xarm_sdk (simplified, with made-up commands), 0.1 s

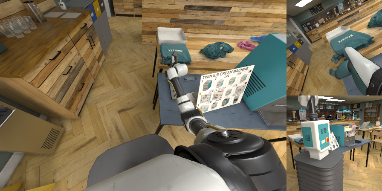R 669 -419 903, 75 46 -48, 55 -84 5, 26, tips 15 26 124, 23 67 125, 6 68 125, -10 40 66, -21 39 60. Base. Head -20 52. Camera 96 -30 1386, 52 -21 -83, -34 -94 2
arm.set_servo_cartesian([669.3, -419.2, 902.8, 173.5, -61.2, 38.9])
arm.set_gripper_position(232)
arm.move_thumb(15.1, 26.3, 124.5)
arm.move_index(23.2, 67.4, 125.0)
arm.move_middle(5.9, 67.7, 124.8)
arm.move_ring(-9.8, 40.2, 66.2)
arm.move_little(-21.4, 38.9, 59.8)
base.move(0.0, 0.0, 0.0)
head.move(-20.0, 51.7)

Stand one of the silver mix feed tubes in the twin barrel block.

arm.set_servo_cartesian([662.7, -441.3, 877.2, 177.5, -46.1, 31.1])
arm.set_gripper_position(230)
arm.move_thumb(15.3, 25.9, 124.4)
arm.move_index(23.2, 67.5, 125.0)
arm.move_middle(5.8, 67.8, 124.8)
arm.move_ring(-10.0, 40.6, 65.6)
arm.move_little(-20.8, 39.0, 59.5)
base.move(0.0, -0.2, 0.0)
